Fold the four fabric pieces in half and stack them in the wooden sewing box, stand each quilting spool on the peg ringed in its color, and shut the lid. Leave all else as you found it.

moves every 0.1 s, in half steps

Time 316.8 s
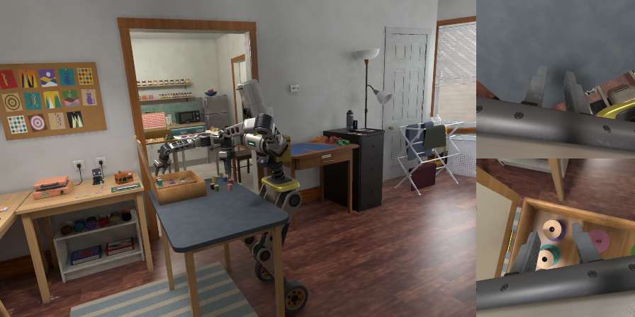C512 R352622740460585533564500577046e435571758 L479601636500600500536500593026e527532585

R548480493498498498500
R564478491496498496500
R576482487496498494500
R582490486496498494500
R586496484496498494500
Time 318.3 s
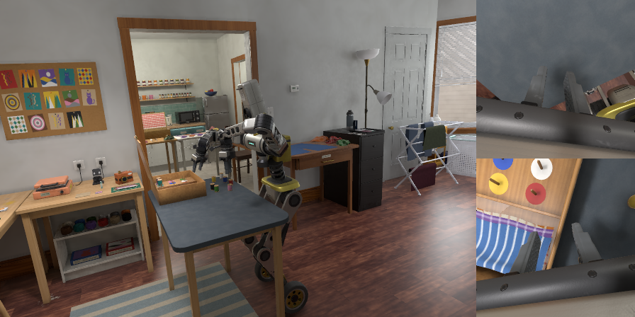C512 R422618727468592524562501579046e445567786 L479601637500600500536500593026e527532585

R582512484498500496500
R582530484
R580548484498500496500
R564562485
R544570489
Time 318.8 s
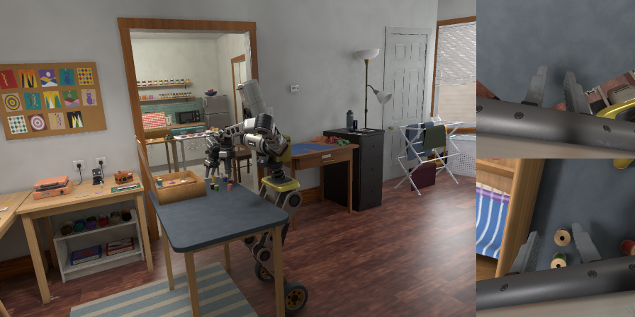C512 R442630723470593523562500579046e442572781 L479601637500600500536500593026e527532585

R526574493500500498500
R512570494
R504556498
R500540500e500512496
R500520500
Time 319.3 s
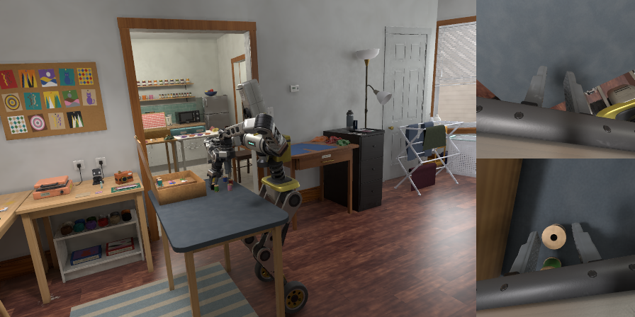C512 R444645722471593523562500579046e441580778 L479601637499600500536500593026e527532585

hold
R500500500
hold
R500500500500500500494
hold
R498500500
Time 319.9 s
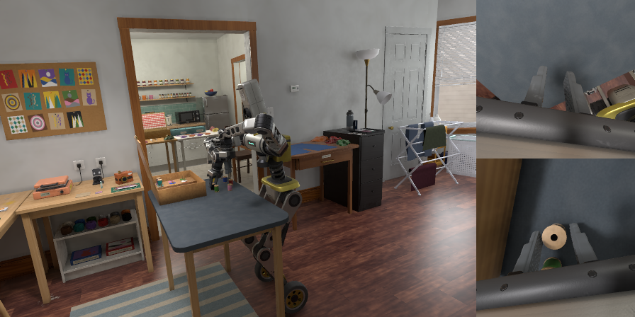C512 R444645722470593523562500579040e441580778 L479601637500600500536500593026e527532585

hold
hold
R500500500500500500495
hold
R500500500500500500494
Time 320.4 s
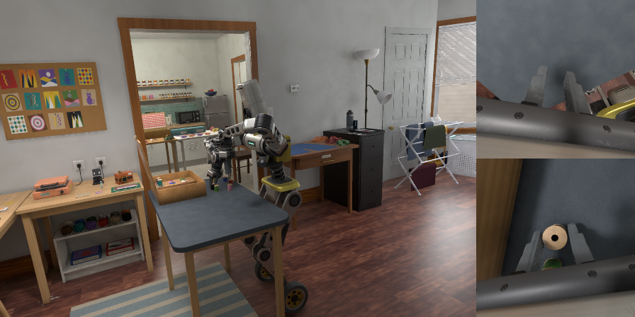C512 R444645722470593523562500579030e441580778 L479601637500600500536500593026e527532585

hold
R500500500500500500490
hold
hold
hold
R500484500
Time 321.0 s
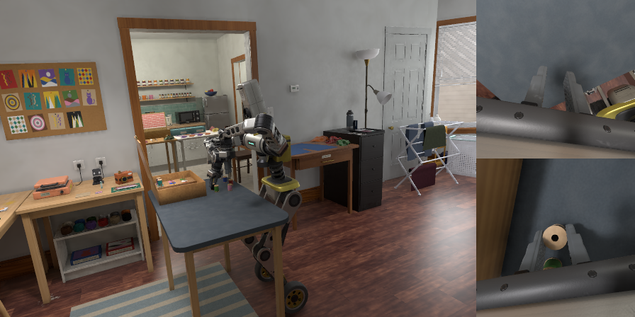C512 R444645722470593523562500579029e441580778 L479601637500600500536500593026e527532585

R500466500
R498448500
R496434500
R488422500500498500500
R478414502e504438510 Le500500500
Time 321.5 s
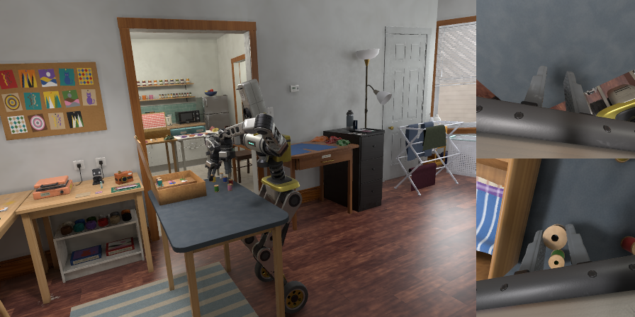C512 R443630722470593522561500579029e442573779 L479601637500600500536500593026e527532585

R464420503500496500500e510434514
R450432503500494500500e512460516
R438458503500492500500e510486514
R428482501500490500500e506496508
R418492498502488500500e502498504
